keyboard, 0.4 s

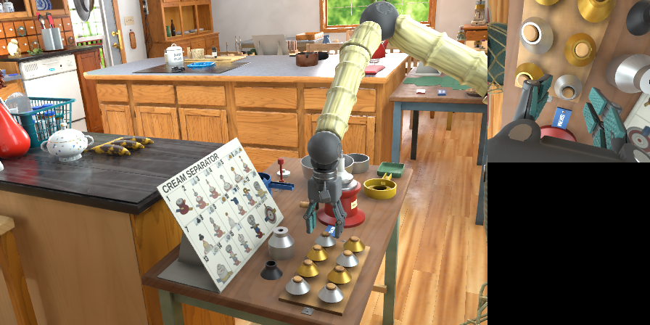R 184 599 1102, 0 100 1, -90 0 44, 66. Base. Camera 668, -2 34 94, 100 7 0

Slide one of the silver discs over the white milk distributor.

> d1 f27
